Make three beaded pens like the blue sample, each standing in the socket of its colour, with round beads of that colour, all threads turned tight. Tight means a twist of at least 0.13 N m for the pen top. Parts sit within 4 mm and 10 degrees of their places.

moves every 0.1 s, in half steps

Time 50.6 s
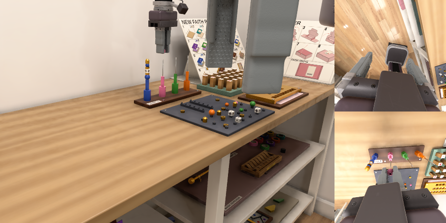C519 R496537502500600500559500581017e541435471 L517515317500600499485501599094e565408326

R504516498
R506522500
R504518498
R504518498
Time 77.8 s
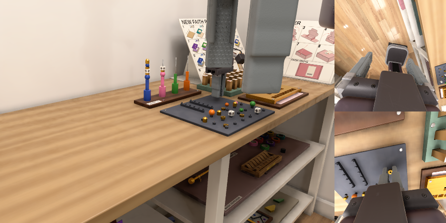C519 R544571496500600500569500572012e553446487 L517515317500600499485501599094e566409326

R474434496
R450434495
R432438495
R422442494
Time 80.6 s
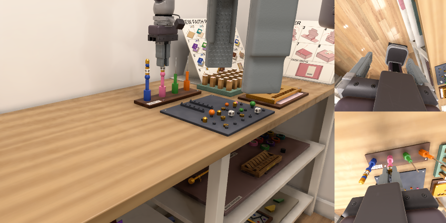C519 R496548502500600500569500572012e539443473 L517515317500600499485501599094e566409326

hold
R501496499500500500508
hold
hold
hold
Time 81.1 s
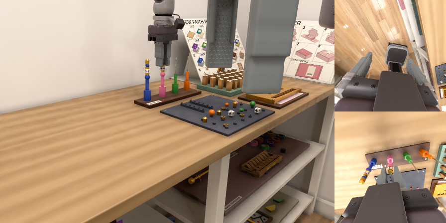C519 R496548502500600500569500572020e539443473 L517515317500600499485501599094e566409326

R515496487
R528494475
R548496465500498500500
R565504461500494500500
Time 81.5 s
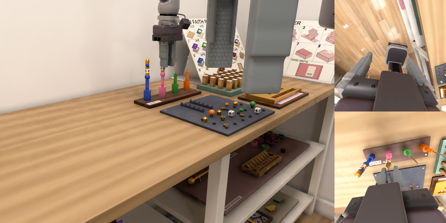C519 R502548498500600500569500573020e541438471 L517515317500600499485501599094e566409326

R579516469500490500500
R587528479500486500500
R593534484500482500500
R593534484500482500500
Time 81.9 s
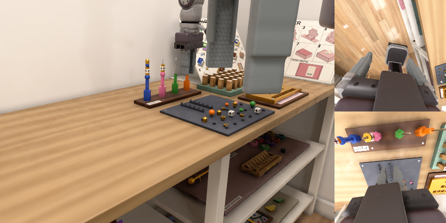C519 R520553493499600500561500580020e545433473 L517515317500600499485501599094e566409326

R593534484499482499500
R591534486499482499500
R593534484500484500500
R591532486501484499500e522518536 Le500502500
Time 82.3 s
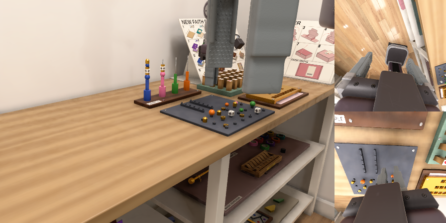C519 R540561490499600500550501587020e551435479 L517515317500600499485501599094e566409326

R586532486501484499500
R577530486500484500500
R559522489500488500500
R541512491500492500500
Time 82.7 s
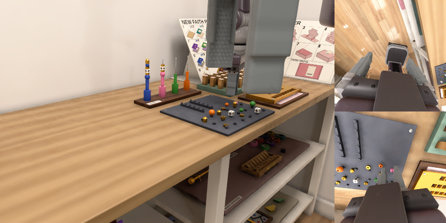C519 R556568487500600500540500592020e557440487 L517515317500600499485501599094e566409326

R520504496
hold
R501498499
hold
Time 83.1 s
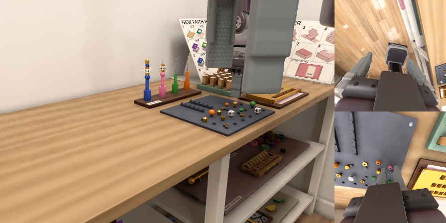C519 R558569487500600500538500592020e558441488 L517515317500600499485501599094e566409326

R501500499
R501508499
R500516497
R500520497
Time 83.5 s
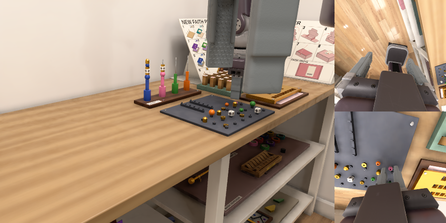C519 R558571487500600500538500592020e558443488 L517515317500600499485501599094e566409326

R501518499
R501518499
R501514499
R501508499
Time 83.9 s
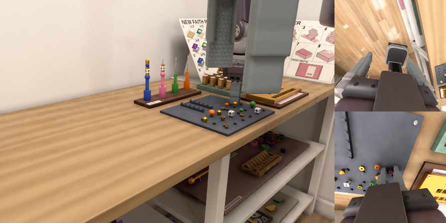C519 R558575487500600500538500592020e557448489 L517515317500600499485501599094e566409326

hold
hold
hold
R503496500500500500489
hold
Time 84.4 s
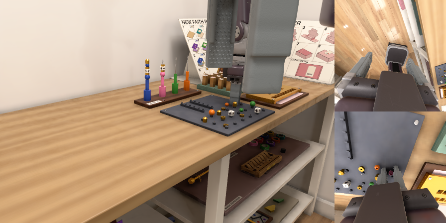C519 R558576487500600500538500592020e557448489 L517515317500600499485501599094e566409326

R501498499
hold
hold
hold
R501482499
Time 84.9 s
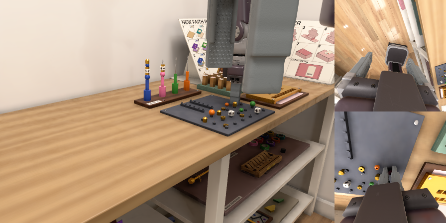C519 R558575487500600500538500592011e557448489 L517515317500600499485501599094e566409326

R500464500
R486446501
R468436503
R444440506
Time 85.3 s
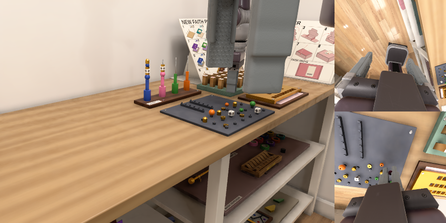C519 R552563487500600500538500592011e556438485 L517515317500600499485501599094e566409326

R424450509
R414454511
R413454510
R414456511
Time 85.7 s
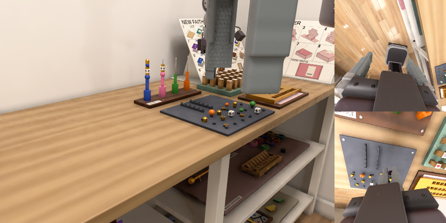C519 R536555490500600500538500592011e550430477 L517515317500600499485501599094e566409326

R414456511
R414456511
R411456511
R413456513
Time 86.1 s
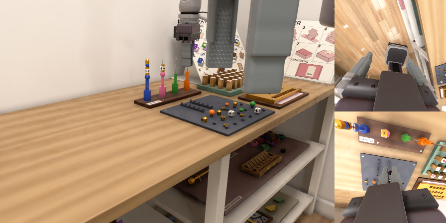C519 R514545493500600500538500592011e546428471 L517515317500600499485501599094e566409326

R416458518
R422466529
R434474537
R454482533
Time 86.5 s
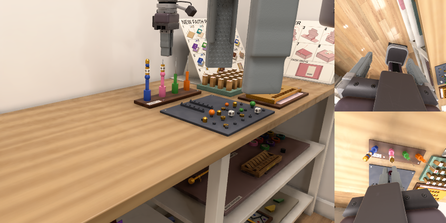C519 R499539498500600500538500592011e542433471 L517515317500600499485501599094e566409326

R472488525
R486494512
hold
hold
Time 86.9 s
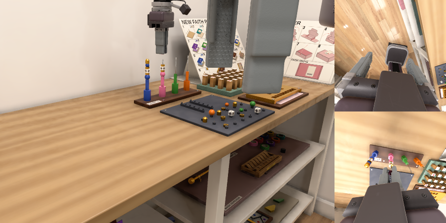C519 R495537502500600500538500592011e541436472 L517515317500600499485501599094e566409326

R504496498501500501500
hold
hold
R503510500
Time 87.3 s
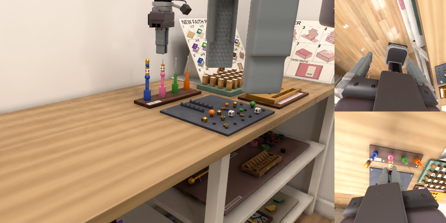C519 R495537502499600500538500592011e541436472 L517515317500600499485501599094e566409326

R503518500
R503518500
R503514500
R504512498
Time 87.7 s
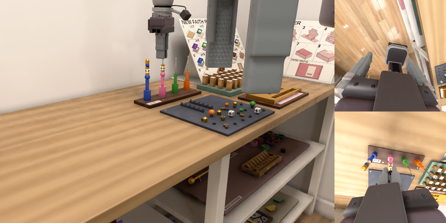C519 R495542502500600500538500592011e540439472 L517515317500600499485501599094e566409326

R504512498
R503516497
R501520499
R501514499
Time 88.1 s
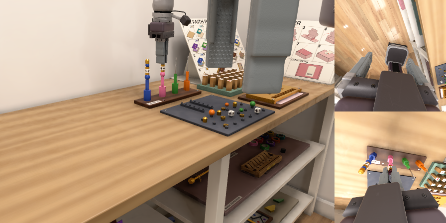C519 R495546502500600500538500592011e539442473 L517515317500600499485501599094e566409326

hold
hold
hold
R503498500500500500508
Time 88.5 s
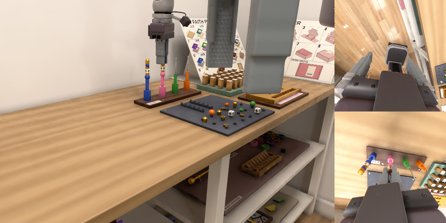C519 R496546502500600500538500592011e539442473 L517515317500600499485501599094e566409326

hold
hold
hold
R503496497
hold
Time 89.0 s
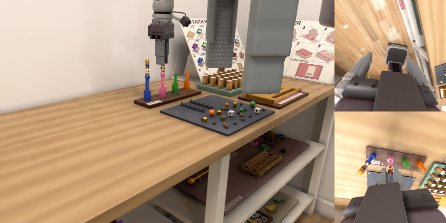C519 R496546502500600500538500592019e539442473 L517515317500600499485501599094e566409326

hold
R518496492
R536494484
R554496476500494500500
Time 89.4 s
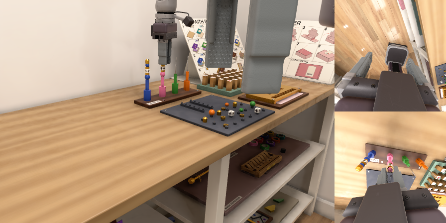C519 R499546501500600500538500592019e540439473 L517515317500600499485501599094e566409326

R567502471500486500500
R569512471500476500500
R565522473500468500500
R562526473500464500500
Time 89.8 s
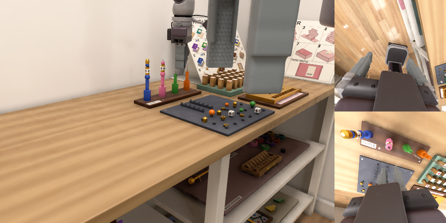C519 R513549495499600500522500597019e544432473 L517515317500600499485501599094e566409326

R561526474500464500500
R564526474500464500500
R565526473500464497500
R564524471501464499500
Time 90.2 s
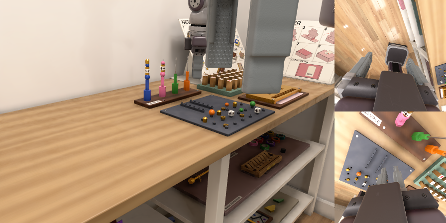C519 R526555490499600500495500600019e547432474 L517515317500600499485501599094e566409326

R562524473500464500500
R564526474500462500500
R564526474500462500500
R564526474500464500500
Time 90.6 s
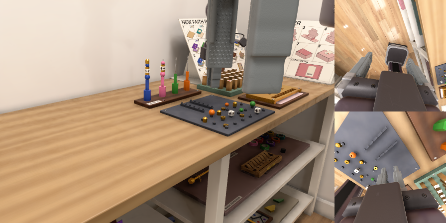C519 R540561484500600500467500594019e549434477 L517515317500600499485501599094e566409326

R562526473500464500500
R560524473499466499500
R554522476500468500500
R542516481500476500500
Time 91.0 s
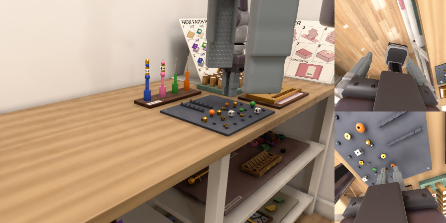C519 R552567479500600500444500583019e552439480 L517515317500600499485501599094e566409326

R528510487500484500500
R514504494
hold
hold
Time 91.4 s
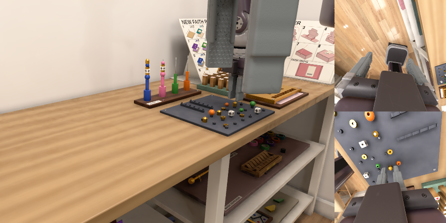C519 R556569477500600500438500579019e553441481 L517515317500600499485501599094e566409326

hold
R503506500
R503514500
R503516500
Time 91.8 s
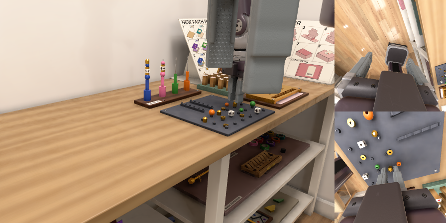C519 R556571478500600500438500579019e553443482 L517515317500600499485501599094e566409326

R501514499
R501508499
hold
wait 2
R501498499500500500489
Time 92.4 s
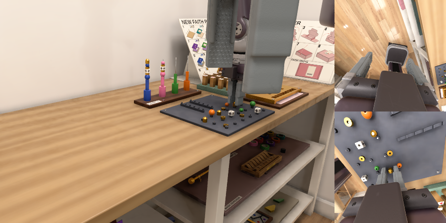C519 R556573477500600500438500579019e552445482 L517515317500600499485501599094e566409326

hold
hold
hold
hold
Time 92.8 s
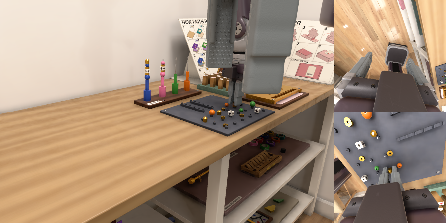C519 R556573477500600500438500579012e552445482 L517515317500600499485501599094e566409326

R503498500500500500497
R503498500500500500497
R501498499500500500497
R501498499500500500504
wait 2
R501482499
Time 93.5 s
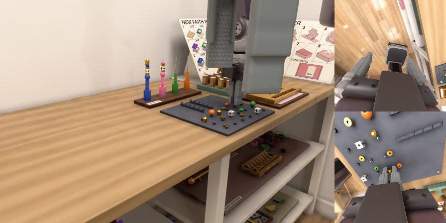C519 R556573478500600499438500579011e552445482 L517515317500600499485501599094e566409326

R500462500501498501500
R493450502500492500500
R483448504500486500500
R475456507500476500500
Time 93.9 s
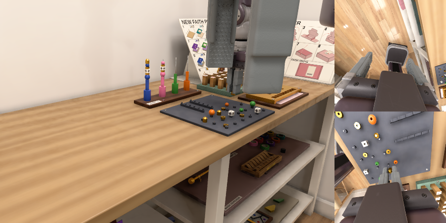C519 R553562479500600500432500574011e553436479 L517515317500600499485501599094e566409326

R469468510500468500500
R465476512500464500500
R464478513500464500500
R464478513500464500500
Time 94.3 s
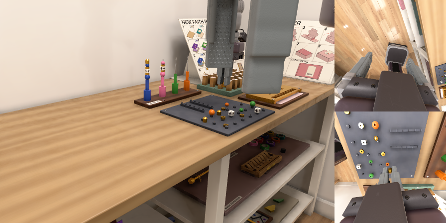C519 R545557481500600500415500553011e552430476 L517515317500600499485501599094e566409326

R462478512500464500500
R462478512500464500500
R462478512499464501500
R461478513500464503500
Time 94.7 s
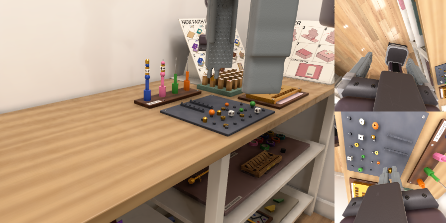C519 R536552484500600500404500528011e550427474 L517515317500600499485501599094e566409326

R462478512501464501500
R462478512500464500500
R462478512500464500500
R462478512500464500500
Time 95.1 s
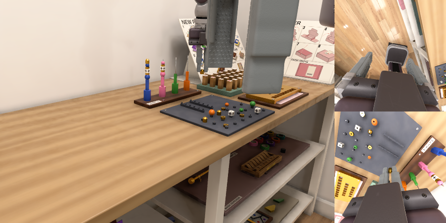C519 R527548487500600500400500500011e548426472 L517515317500600499485501599094e566409326

R462478512499464501500
R462478512499464501500
R464478513501464501500
R464476513501464501500
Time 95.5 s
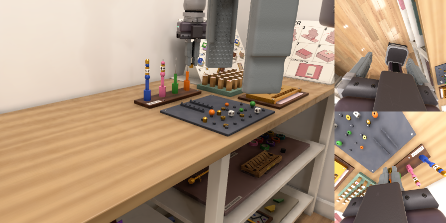C519 R519544490500600500404500473011e547425470 L517515317500600499485501599094e566409326

R462476512500464500500
R462478512500464500500
R462480515500464500500
R464480516500464503500
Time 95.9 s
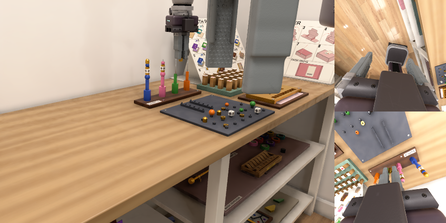C519 R510539493500600500415500448011e545426469 L517515317500600499485501599094e566409326

R463480517500466503500
R453478528500474500500
R449480535500486500500
R456484533
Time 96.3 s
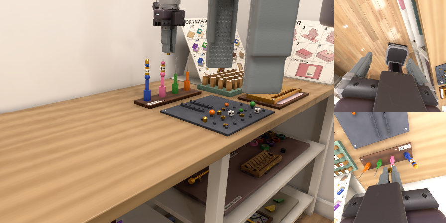C519 R500535500500600499424500435011e543430471 L517515317500600499485501599094e566409326

R472490525501498501500
R488494513
hold
hold
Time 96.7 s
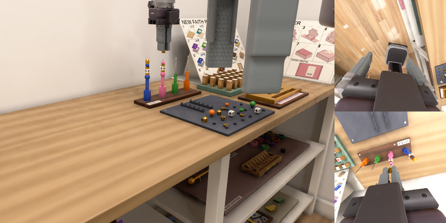C519 R497535503500600500425500434011e542434472 L517515317500600499485501599094e566409326

hold
R501508496
R500518494
R501520496
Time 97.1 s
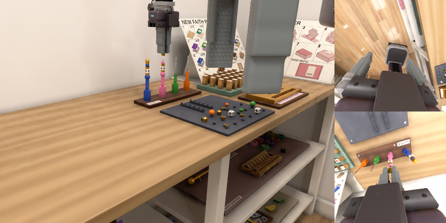C519 R497538502500600500425500434011e541435472 L517515317500600499485501599094e566409326

R501516496
R501512499
R501510499
R503508497
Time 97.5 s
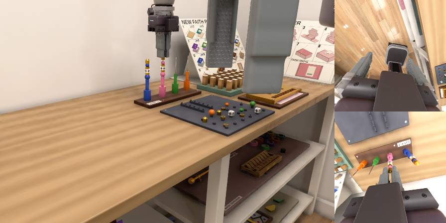C519 R496541502500600500425500434011e541438472 L517515317500600499485501599094e566409326

R503506497
R503504497
hold
hold
hold
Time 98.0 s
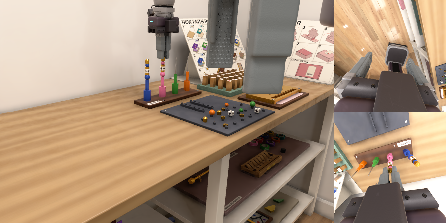C519 R496541502500600500425500434011e540438472 L517515317500600499485501599094e566409326

R501500499500546500500
R503500497500592500500
R503500497500608500500
R503500497500610500500
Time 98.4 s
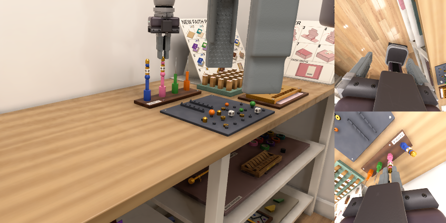C519 R496541502500600500402500481011e540438472 L517515317500600499485501599094e566409326

R503500500500612500500
R503500500500612500500
R503500497500610500500
R503500497500610500500
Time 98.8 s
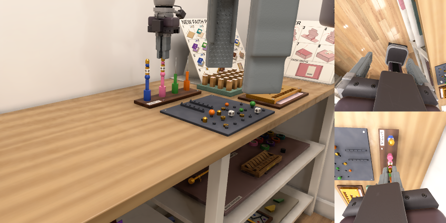C519 R496542502500600500420500560011e540438472 L517515317500600499485501599094e566409326

R503500497499610501500
R501500499499612501500
R503500500500612500500
R503500500499612499500
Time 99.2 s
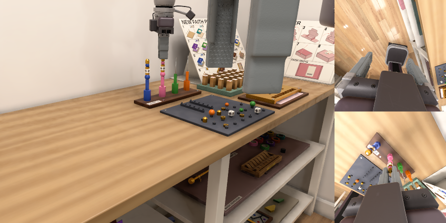C519 R496542502499600500490500600011e541438472 L517515317500600499485501599094e566409326

R503500497500610500500
R503500497500610500500
R503500497500612500500
R503500497500614500500
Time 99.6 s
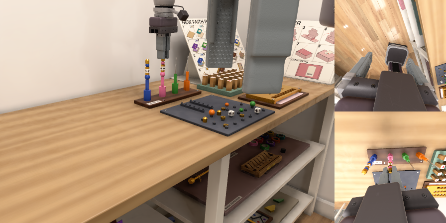C519 R496542502500600500558500581011e541438472 L517515317500600499485501599094e566409326

R503500497499612501500
R501500499499610501500
R503500500500612500500
R503500497500610500500
